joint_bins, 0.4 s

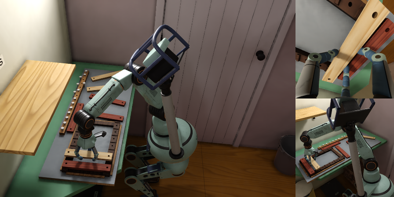R joints -45 14 88 -10 69 -36, 380 332 75, 0 0 -100, 10 99 0, 55, tips 0 -26 147, 33 25 148, -31 24 148. Torso joints 56. Base. Camera 182 1256 1262, -7 -76 -65, -100 3 6

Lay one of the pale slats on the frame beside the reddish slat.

129 128 136 128 120 128 73 128 128 128 128 128 128 128 128 128 128 128 128 128
